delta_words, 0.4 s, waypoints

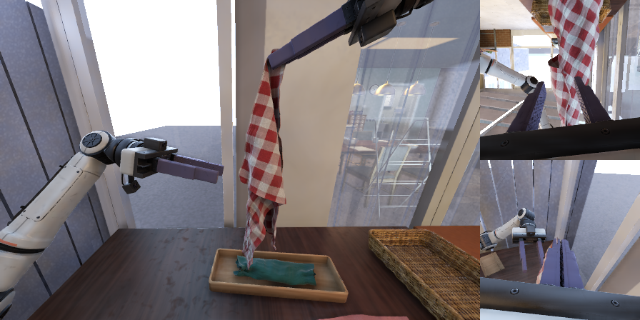R 69 -88 340, -83 39 40, 44 0 90, 2. L -54 130 324, 98 19 -10, 7 15 99, 50. Base. Head 0 17. Camera 574, 0 30 95, 100 0 0

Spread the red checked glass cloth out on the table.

R right 0 tipaway 0 close 2 L right 40 away 1 tipaway 8 cw 3 B500500500 E500501
